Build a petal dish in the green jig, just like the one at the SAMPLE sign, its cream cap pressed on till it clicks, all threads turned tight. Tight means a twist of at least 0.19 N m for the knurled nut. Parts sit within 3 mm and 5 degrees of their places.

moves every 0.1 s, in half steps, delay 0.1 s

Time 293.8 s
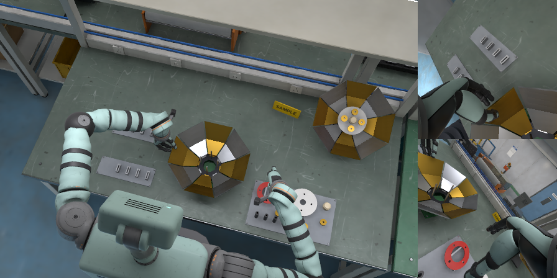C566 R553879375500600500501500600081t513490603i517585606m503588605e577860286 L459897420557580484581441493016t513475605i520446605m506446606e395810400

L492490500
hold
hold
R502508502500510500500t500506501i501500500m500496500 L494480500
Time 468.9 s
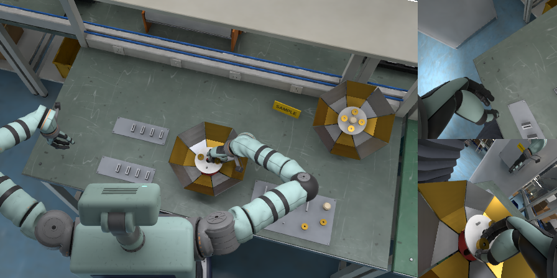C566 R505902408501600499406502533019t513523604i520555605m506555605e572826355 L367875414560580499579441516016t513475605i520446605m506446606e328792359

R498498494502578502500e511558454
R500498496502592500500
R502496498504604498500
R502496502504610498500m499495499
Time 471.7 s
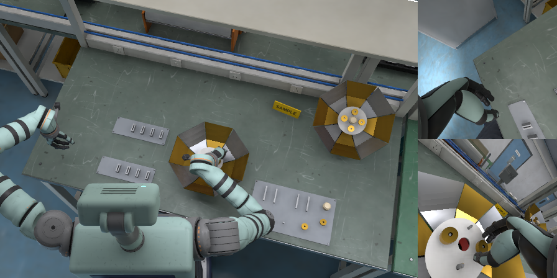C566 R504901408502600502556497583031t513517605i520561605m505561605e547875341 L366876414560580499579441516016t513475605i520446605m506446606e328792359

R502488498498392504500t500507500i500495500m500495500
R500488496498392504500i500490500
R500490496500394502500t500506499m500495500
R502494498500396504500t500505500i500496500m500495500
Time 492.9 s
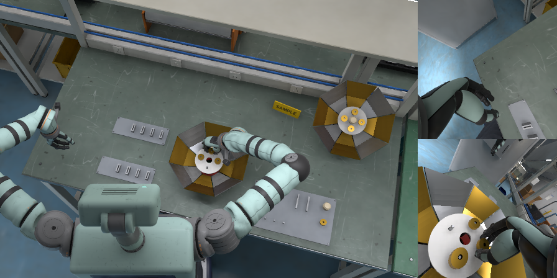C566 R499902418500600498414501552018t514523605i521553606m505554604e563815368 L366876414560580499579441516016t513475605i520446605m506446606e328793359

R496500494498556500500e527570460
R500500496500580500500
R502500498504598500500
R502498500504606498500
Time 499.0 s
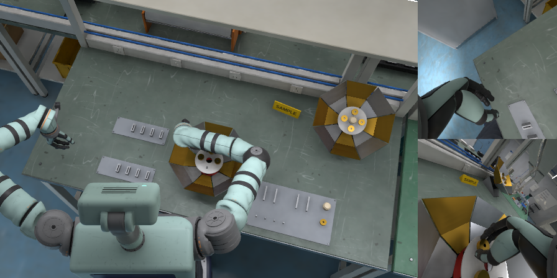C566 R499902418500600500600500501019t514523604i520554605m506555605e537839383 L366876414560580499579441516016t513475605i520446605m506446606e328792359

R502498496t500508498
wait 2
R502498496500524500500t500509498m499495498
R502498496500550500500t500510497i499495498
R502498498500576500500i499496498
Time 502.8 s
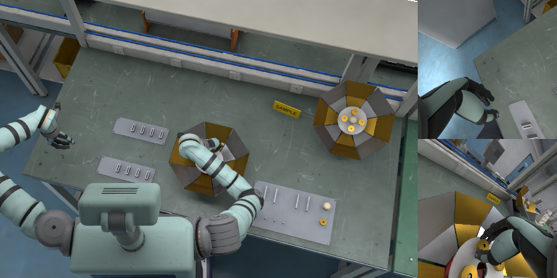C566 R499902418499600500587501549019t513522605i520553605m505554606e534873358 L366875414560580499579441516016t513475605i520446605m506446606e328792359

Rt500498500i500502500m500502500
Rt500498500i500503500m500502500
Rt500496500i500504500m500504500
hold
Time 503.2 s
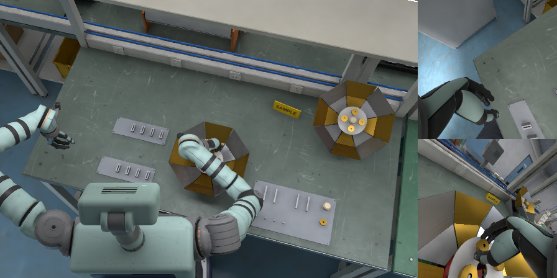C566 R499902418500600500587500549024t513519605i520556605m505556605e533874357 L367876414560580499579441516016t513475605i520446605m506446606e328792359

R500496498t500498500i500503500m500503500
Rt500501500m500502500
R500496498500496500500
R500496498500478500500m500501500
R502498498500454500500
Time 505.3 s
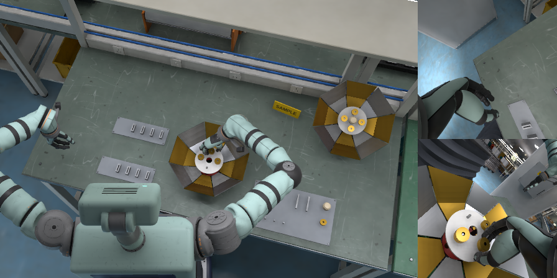C566 R499902418500600501403500474029t513518605i520560605m505560605e559835369 L367875414559580499579441516016t513475605i520446605m506446606e328792359

R498496498500392498500
R498496496500392498500
R500496496500392498500
R500496498500390498500
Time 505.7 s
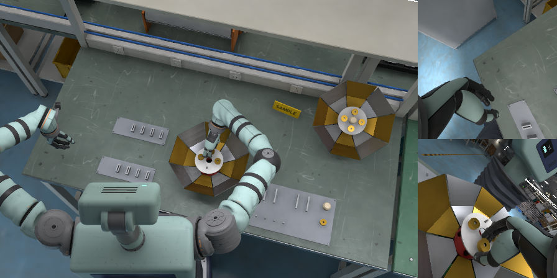C566 R499902418499600500454500411029t513518605i520560605m505560605e543836381 L367876414560580499579441516016t513475605i520446605m506446606e328792359

R500496498500390498500
R502496498502392498500
R502496498502392498500
R500496498500392498500e486492508
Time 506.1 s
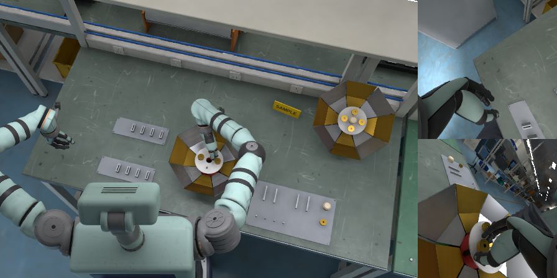C566 R499902418499600500535501406029t513518605i520560605m505560605e532836386 L366876414560580499579441516016t513475605i520446605m506446606e328792359

R502498500500392498500t500506500i500495500m500497500e498486506
R502498498502394498500m500496500
R502496498502404500500t500506500i500495500
R502498498500428500500t500500499i500495500m500495500
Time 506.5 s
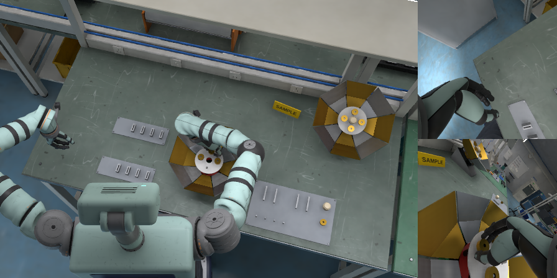C566 R499902418500600500593500463023t513521605i520556605m505557605e533835386 L366876414560580499579441516016t513475605i520446605m506446606e328792359

R502498498500456498500i500495500m501500500
R502498498500480500500t500500499i500494500m500501500
Rt500506499i499499499m500500499
Rt501511498i499498499m500496499
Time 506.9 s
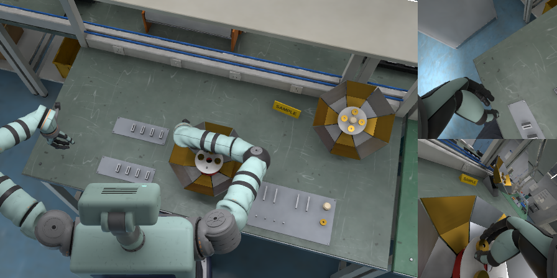C566 R499902418500600500600500501021t513520604i521553606m506555605e537839383 L367875414560580499579441516016t513475605i520446605m506446606e328792359

Rt500510499i499499499m500497500
Rt500507499m500498500
Rt500507499i499497499m500497499
R504498498502510500500t501508498i499496498
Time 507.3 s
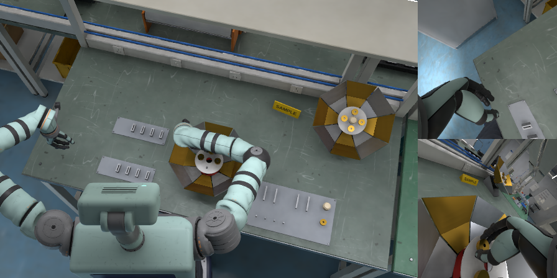C566 R499902418500600500600500500019t513523605i520554606m506555605e537839383 L366876414560580499579441516016t513475605i520446605m506446606e328792359

R502498498500530500500t501509498
R502498496500554500500t501510498m500496499
R502498496500582500500t501511497
R502498498500600500500i499496499m499496498
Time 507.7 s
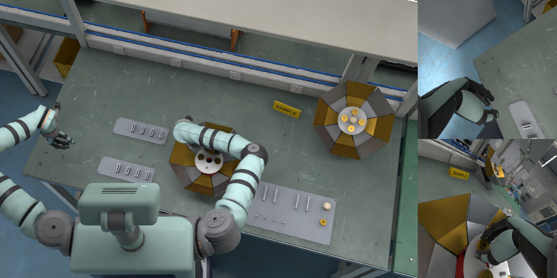C566 R499902418500600500597500477019t513523605i520553605m506554605e534836385 L366876414560580499579441516016t513475605i520446605m506446606e328792359

R502498498500606500500t502512497i499495499
R502498496500608502500m499495498
R502496496500608502500
R502496496500606502500
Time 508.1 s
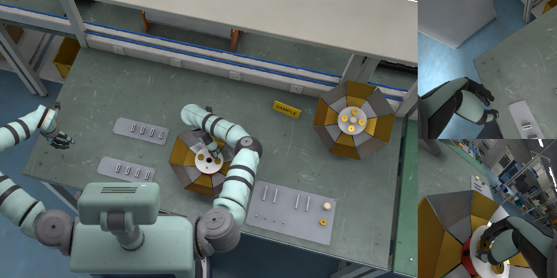C566 R499902418500600500551500414018t513523604i520554605m505554605e530831388 L366876414560580499579441516016t513475605i520446605m506446606e328792359

R502498496500604502500
R502498498500606502500
R502498498500606500500
R502498498500606502500
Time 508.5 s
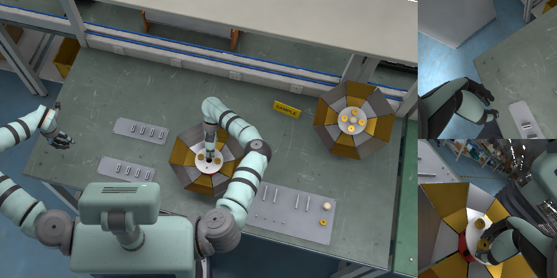C566 R499902418500600500470500404018t513524604i520554605m505554605e539832384 L367876414560580499579441516016t513475605i520446605m506446606e328792359

R502498498500606502500e573496451
R502498498500606502500
R500498498502606502500
R500498498502606500500t500510497e559474449
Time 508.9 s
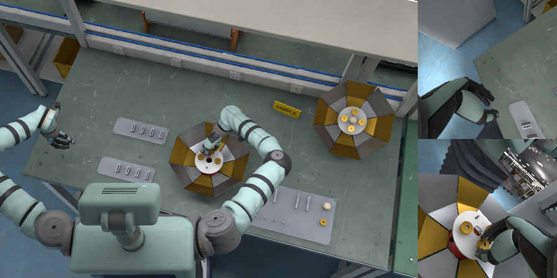C566 R499902418500600499410500457018t513524604i520554605m505554605e554831374 L367875414560580499579441516016t513475605i520446605m506446606e328792359

R502498498502606500500
R502498500504598500500e528444482
R502498500504578502500
R500498496502560502500
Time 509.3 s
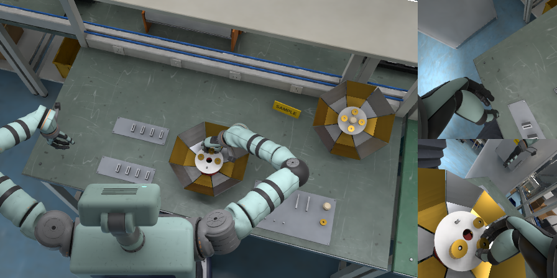C566 R499902418501600500407501536018t513524604i520555605m505554605e564822366 L367875414560580499579441516016t513475605i520446605m506446606e328792359

R498498496500556502500e512516482
R498500496500568502500e521574458
R502498496500588500500
R502498498502602500500
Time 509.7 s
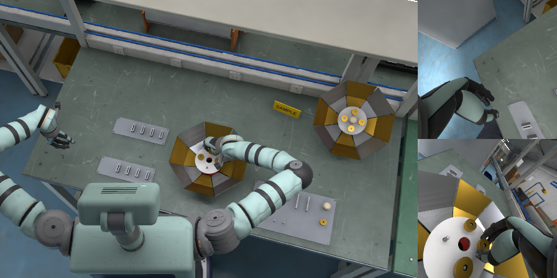C566 R499902418500600499435501576018t512523604i520553605m505554605e567825362 L367876414560580499579441516016t513475605i520446605m506446606e328792359

R502498500504606498500
R502496500502608498500
R502498500502608498500
R502498500502608498500
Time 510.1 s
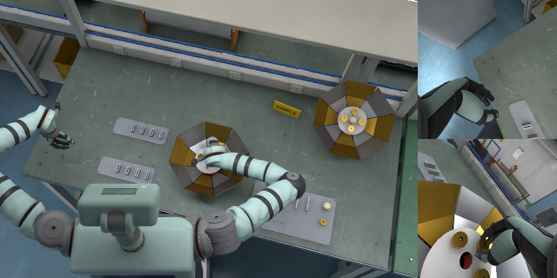C566 R499902418499600499509501600018t513524604i520554605m505554605e563841361 L366875414560580499579441516016t513475605i520446605m506446606e328792359

R502498498500608498500e422558537
R500496498500592498500
R492492500502560498500e414604477
R498496498500538498500t501507499i499497499m500498499e391652421
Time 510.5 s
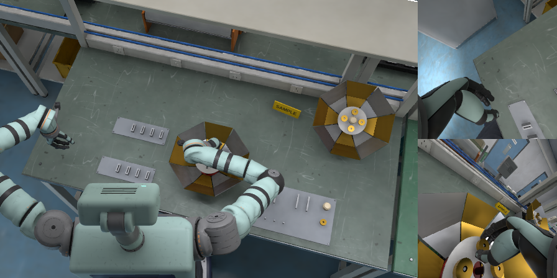C566 R499902418499600501577501564018t512523604i520553605m505553605e548853368 L366876414560580499579441516016t513475605i520446605m506446606e328792359

R510500494498520498500t502501500i500501500m500499499e423596439
R506500494498506496500t502499500i500502500m500500499e472528480
Rt501499500i500502500m500501500
Rt501499499i500502500m500502500
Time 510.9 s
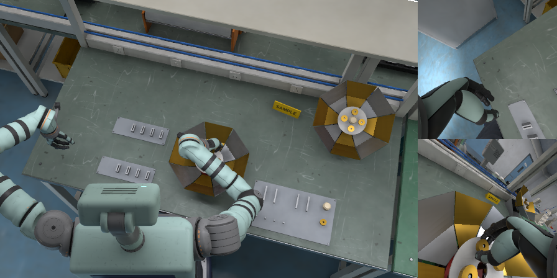C566 R499902418499600500587500548020t512521605i520554605m504554604e533874357 L366875414560580499579441516016t513475605i520446605m506446606e328792359

Rt501498500i500503500m500503500
Rt501497500i500504500m500504500
Rt500497500
R500496496t500498500
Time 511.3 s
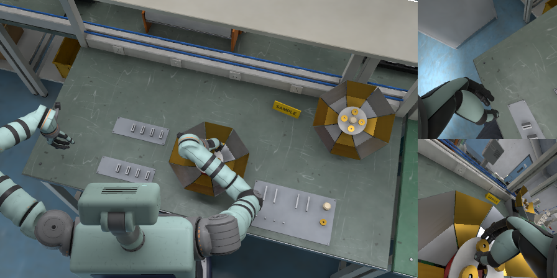C566 R499902418500600500587500549026t513519604i520557605m505557604e533874357 L367876414560580499579441516016t513475605i520446605m506446606e328792359

Rt500501500i500502500m500501500
R500496498500492500500t500501500m501501500
R502496498502470500500m501501501
R504498498500444500500
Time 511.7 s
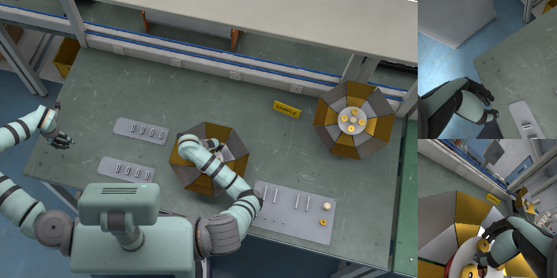C566 R499902418500600500586500551029t513518604i520560605m505559605e534873358 L366876414560580499579441516016t513475605i520446605m506446606e328792359

R504498498498418502500
R502496498500398502500
R500494498500392502500
R500494498500392502500e578416481
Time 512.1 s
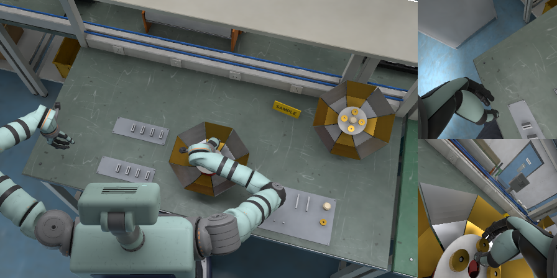C566 R499903418501600500543499590029t513518604i520560605m506560605e554858358 L367876414560580499579441516016t513475605i520446605m506446606e328792359

R500496498500390502500
R500496498498390502500
R500496498498394504500
R502496498498400504500e508418528
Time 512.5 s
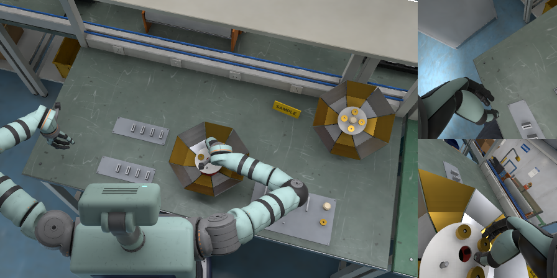C566 R499903418502600500462501593029t513518604i520560605m506560605e567841356 L367875414560580499579441516016t513475605i520446605m506446606e328792359

R504494500500408504500
R504494504502416502500m500501500
R500494504500412502500e478520524
R496494500498400502500
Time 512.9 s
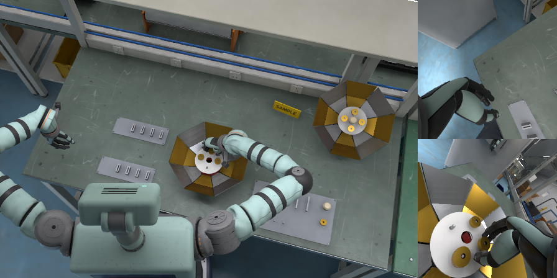C566 R500903418501600501411501545029t513518604i520560605m506560605e567828361 L367876414560580499579441516016t513475605i520446605m506446606e328792359

R496494496498394502500
R498494498500392502500
R498496498500392502500
R498494498498392500500
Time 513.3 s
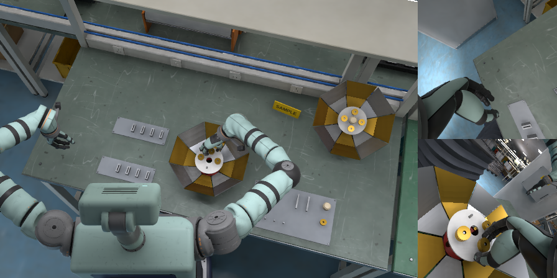C566 R500903418500600501405500468029t513518604i520560605m505560605e558835370 L367875414559580499579441516016t513475605i520446605m506446606e328792359

R498494498500392498500
R498496496500392498500e421492551
R500496496500392496500
R500496498502392496500
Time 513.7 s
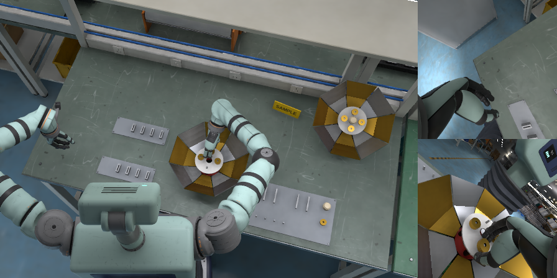C566 R499902418498600500459499409029t513518604i520560605m505560605e542836381 L367876414560580499579441516016t513475605i520446605m506446606e328792359

R500498498502392498500
R500496498500390498500
R502496498500390498500
R500496500502392498500m500499500e492498504
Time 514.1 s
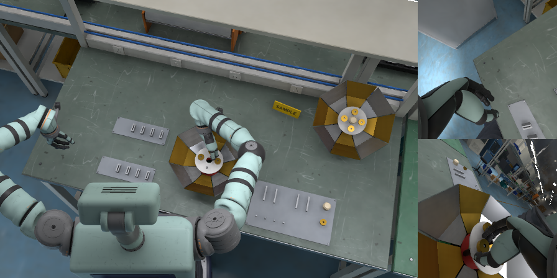C566 R499902418499600500540500409029t513518604i520560605m505560605e532835386 L366876414560580499579441516016t513475605i520446605m506446606e328792359

R502498500502392498500t500505500i500496500m500496500e504494500
R504500498502392498500
R502498498500410498500i500496500m500495500e524518484
R502498498500438500500t500499500i500496500m500496500
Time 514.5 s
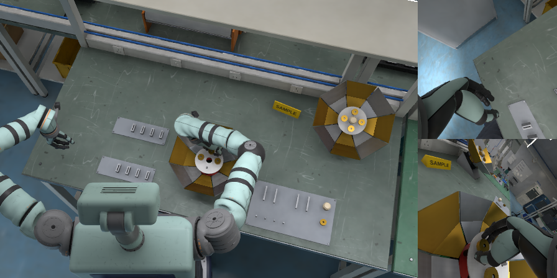C566 R499902418500600500595500469023t513521604i520557605m505556605e534836385 L366876414560580499579441516016t513475605i520446605m506446606e328792359

R502498498500464500500i500496500m500501500
R500496498502486500500i500496500m500501500
Ri500496500
R502498498t500504500i500499500m500498500
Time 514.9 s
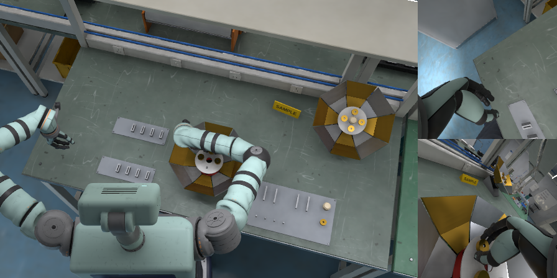C566 R499902418500600500600500501022t513520604i520554605m505555605e537839383 L367875414560580499579441516016t513475605i520446605m506446606e328792359

Rt500507499i499498499m500496499
Rt500506499i499499499m500497499
Rt500507499i499497499m500496499
R502498498500514500500
R502498496500538500500
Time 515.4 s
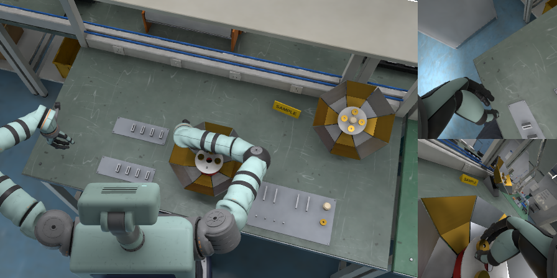C566 R499902418500600500600500499019t513522605i520553605m505554605e537839383 L366876414560580499579441516016t513475605i520446605m506446606e328792359

R500498496500564500500
R500498498500590500500
R502498498500604502500
R500498498500606502500t501507498
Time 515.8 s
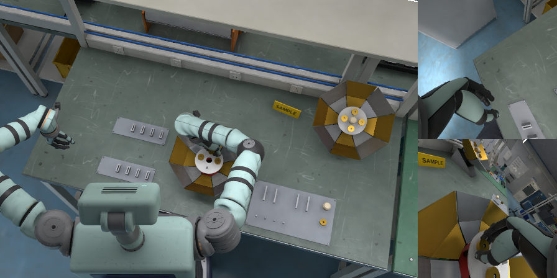C566 R499902418500600500584500445019t512522605i520553605m505554605e532833387 L366876414560580499579441516016t513475605i520446605m506446606e328792359

R500496498500606502500
R502498498500606502500i500496499
R502498498500606500500
R502498498500606500500
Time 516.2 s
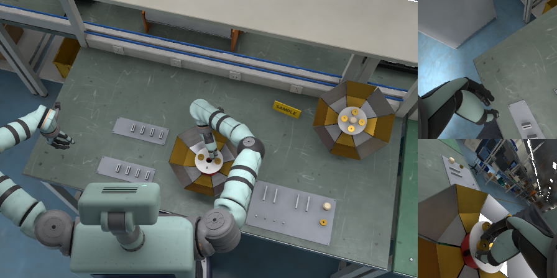C566 R499902418500600500516500401019t512522604i520553605m505554605e532831388 L367876414560580499579441516016t513475605i520446605m506446606e328792359

R502498498500604502500
R502498498500604502500
R502498498500606502500
R502498498502606502500e575496451
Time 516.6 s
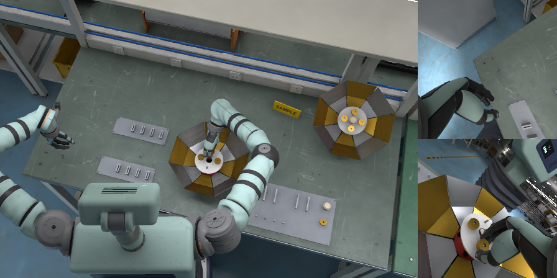C566 R499902418501600500438500421019t512522604i521553605m505554605e543832382 L367876414560580499579441516016t513475605i520446605m506446606e328792359

R502498498502606502500
R504498498502606502500
R504498498502606500500e555472451
R504498500502606500500
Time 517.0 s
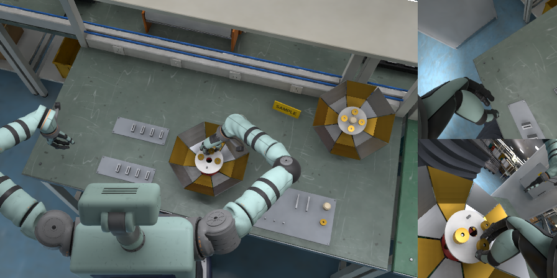C566 R499902418501600500400501493019t513523604i521554605m505554606e559830370 L367875414560580499579441516016t513475605i520446605m506446606e328792359

R504498500502592500500e520440490
R504498498502572502500t501505499m500495498
R502498496502558502500e506478496
R500498494502554500500e518532474
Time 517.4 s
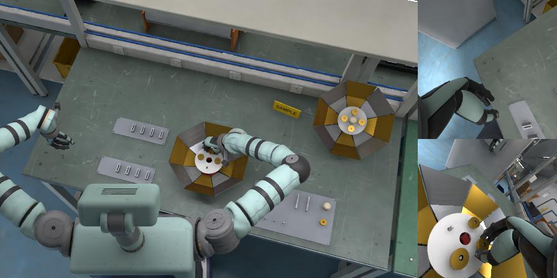C566 R499902418500600499417501556019t514523604i521554605m505554605e564818367 L366876414560580499579441516016t513475605i520446605m506446606e328792359

R500500494500570500500e521580456
R502498496502594500500
R504496496504606498500
R502498498504608498500
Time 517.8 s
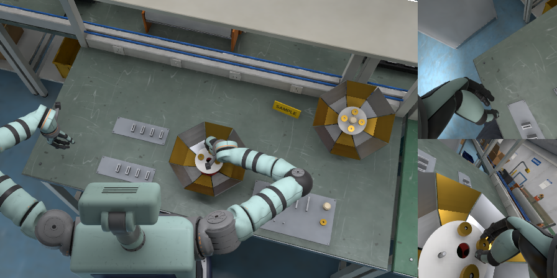C566 R499903418499600498464501593019t513523604i521554605m505554605e567830360 L367875414560580499579441516016t513475605i520446605m506446606e328792359

R500498498502608498500
R500498498502608498500
R502498498502608498500e426564537
R502496496500604496500
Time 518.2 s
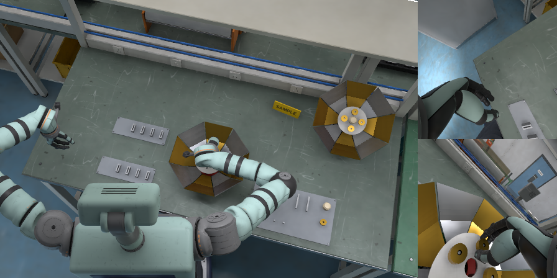C566 R499903418498600500546501589019t514522604i521553605m505553605e558846363 L366876414560580499579441516016t513475605i520446605m506446606e328792359

R496494498500582496500e426558519
R490492502502554498500t499507499i499497499m500498499e401624457
R500496498502532498500t501503500i500499500m500498500e399636427
R508502490500514496500t501499500i500502500m500498499
